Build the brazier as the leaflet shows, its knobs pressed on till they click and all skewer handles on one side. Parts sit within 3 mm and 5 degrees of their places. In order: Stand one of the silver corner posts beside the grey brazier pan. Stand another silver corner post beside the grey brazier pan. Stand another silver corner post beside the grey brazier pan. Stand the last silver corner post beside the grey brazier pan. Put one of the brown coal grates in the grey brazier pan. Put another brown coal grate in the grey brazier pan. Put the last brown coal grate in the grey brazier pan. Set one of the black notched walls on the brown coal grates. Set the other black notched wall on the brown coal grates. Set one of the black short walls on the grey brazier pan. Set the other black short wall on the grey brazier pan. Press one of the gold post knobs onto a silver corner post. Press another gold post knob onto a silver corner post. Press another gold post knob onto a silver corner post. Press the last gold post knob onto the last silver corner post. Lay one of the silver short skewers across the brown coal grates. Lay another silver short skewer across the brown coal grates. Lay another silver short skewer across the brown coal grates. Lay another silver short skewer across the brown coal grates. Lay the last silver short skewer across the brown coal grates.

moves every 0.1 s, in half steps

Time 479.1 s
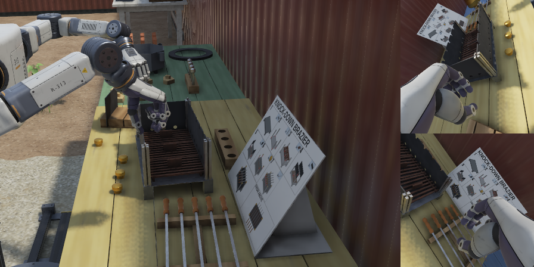C524 R467613518500600500584500554025t515527624i524566625m506566625r490540566l479539560e382593462 L434638680507599492444511582021t515471624i521435625m504436625r488435622l472433609e346593739

L444508558501464502500
L444510558501464502500
L443510557500464500500
L444512558500464500500
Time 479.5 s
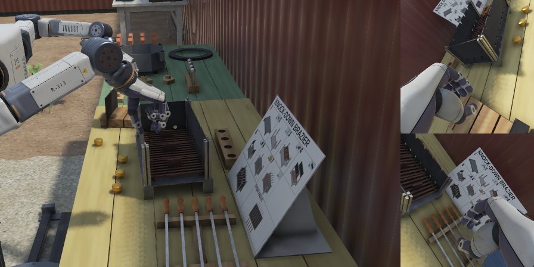C524 R467613518500600500584500554025t515527624i524566625m506566625r490540566l479539560e382593462 L421641694508599494422510561021t515471624i521435625m504436625r488435622l472433609e324593737

L446514557501466502500e412504477
L447516556501466502500e417504472
L446518555499466503500e419502469
L452520549499470503500e432498471
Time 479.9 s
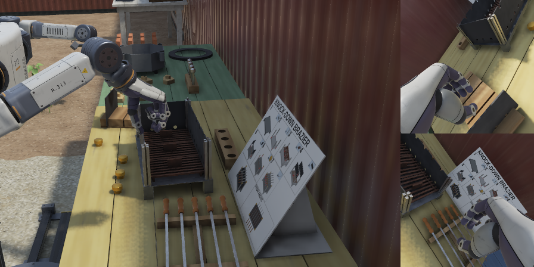C524 R467613518500600500584500554025t515527624i524566625m506566625r490540566l479539560e383594462 L410644706508600496409509540021t515471624i521435625m504436625r488435622l472433609e306594731

L459522540501474502500e448496475
L474522527500484500500e467496483
L486520515500490500500e481498491
L493514509
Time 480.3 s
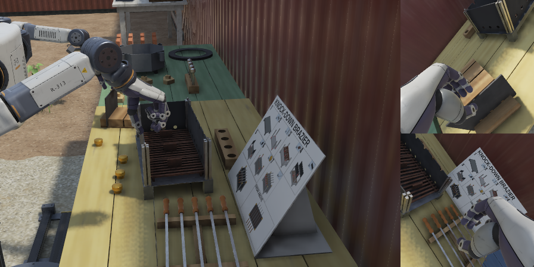C524 R467613518500600500584500554025t515527624i524566625m506566625r490540566l479539560e383593462 L405648711508600497405509530021t515471624i521435625m504436625r488435622l472433609e298593727

hold
L500500500
hold
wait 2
L500510500
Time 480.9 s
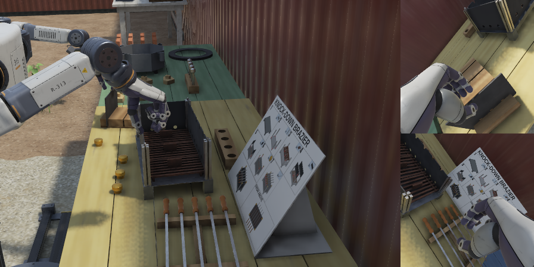C524 R467613518500600500584500554025t515527624i524566625m506566625r490540566l479539560e383594462 L405649712508600497405509529021t515471624i521435625m504436625r488435622l472433609e297593727

L502524499
L502542499
L504556500500498500500
L503560501
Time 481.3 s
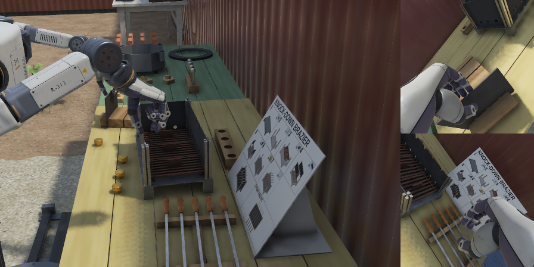C524 R467613518500600500584500554025t515527624i524566625m506566625r490540566l479539560e383594462 L405657712508600497405509529021t515471624i521435625m504436625r488435622l472433609e299592728

L500554500t500496500i500505500m500504500r500505500l501505500
L499538498e509506507
L499526498t500496500i500506500m500504500r500505500l500505500
Lt500496500i500506500m500504500r500505500l500505500
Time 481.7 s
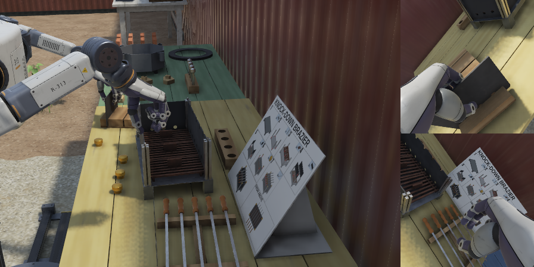C524 R467613518500600500584500554025t515527624i524566625m506566625r490540566l479539560e383593462 L405665711508600497405509529014t515468624i521439626m504439625r488439622l473437609e302593730

L500504500i500506500m500504500r500505500l500505500
Lt500496500i500506499m500504500r500505500l500505500
Lt500496500i500506499m500504500r500506500l500505500
Lt500496500i500505500m500504500r500505500l500505500
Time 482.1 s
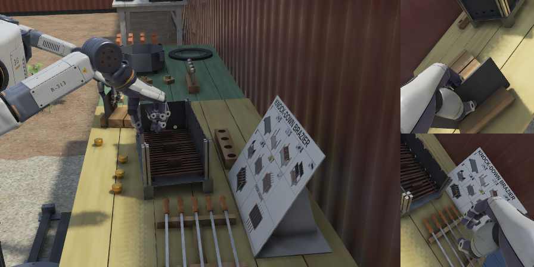C524 R467613518500600500584500554025t515527624i524566625m506566625r490540566l479539560e383593462 L405666711508600497405509529004t515464624i521446625m504444625r488445622l472444609e302593730

Lt500502500i500499500m500504500
Lt500499499i500502499m501500500r500504500l500504500
Lt500490497i500506497m500501499
Lt501481493i499510496m500502498
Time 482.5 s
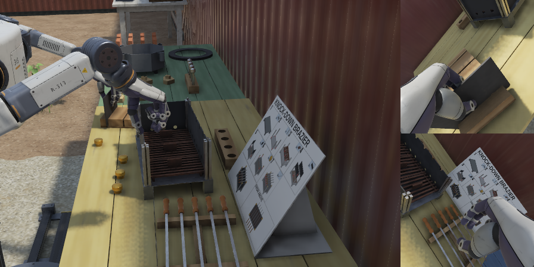C524 R467613518500600500584500554025t515527624i524566625m506566625r490540566l479539560e383593462 L405666711508600497405509529002t516463624i521447625m504447625r488450622l472448609e302593730

Lt502477491i499513495m500504498
L500498500t502480492
L500488500i499515493r500501499
L500476500i498516493m500504498r501504498l500501500
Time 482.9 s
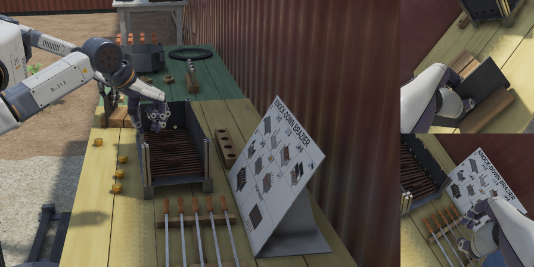C524 R467613518500600500584500554025t515527624i524566625m506566625r490540566l479539560e383593462 L405666711508600497405508528000t516460623i521446626m504448624r488451622l472449609e302593730

L502456499t501481492
L501438497
L504416491502502499500
L511404480501506497500e495508499
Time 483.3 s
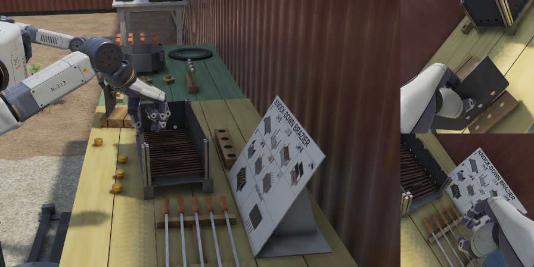C524 R467613518500600500584500554025t515527624i524566625m506566625r490540566l479539560e383593462 L406654711508600498405509529000t516460624i516447625m504449623r488453621l472450609e299592728

L521408460501512497500r499500500e515510510
L529416443498516497500e534506519
L537428429498518497500e550504526
L540438421499520494500e563504528
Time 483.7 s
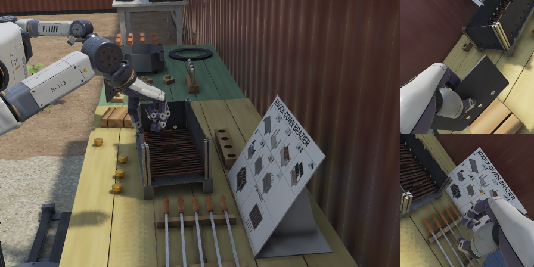C524 R467613518500600500584500554025t515527624i524566625m506566625r490540566l479539560e383593462 L411636700510599496409511539000t515460624i516447625m504449623r487452621l472450609e305594731

L542446417499522494500
L544452414499522494500
L546458413499522494500t501480492i503516493r501502499
L546464413496524493500
